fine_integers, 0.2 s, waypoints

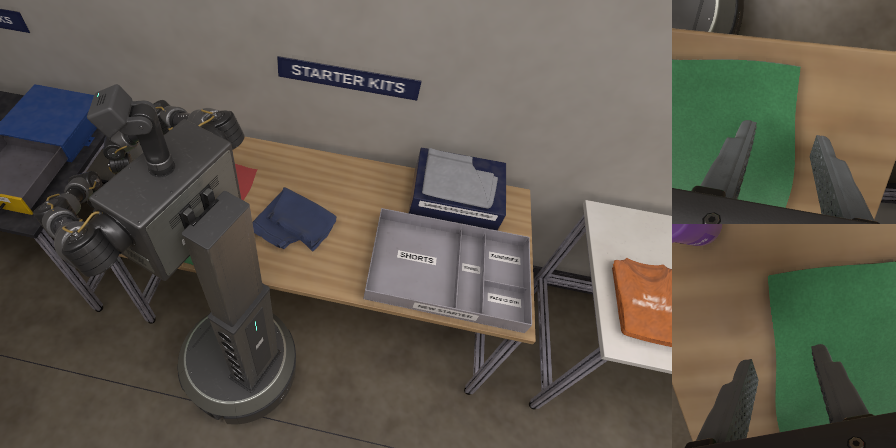R 554 -165 67, 0 0 -100, -89 -46 0, 44. L 497 -5 66, 0 0 -100, 98 21 0, 44. Base. Camera -756 520 1681, 27 -52 -81, -85 -52 5
55404,-16500,6665,26758,-16374,-15,4380,49694,-479,6619,-19756,-24417,-8,4403,0,0,0

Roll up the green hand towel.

55624,-16507,6252,25750,-17921,-38,4380,49853,-739,6211,-18036,-25724,34,4403,4,0,-1
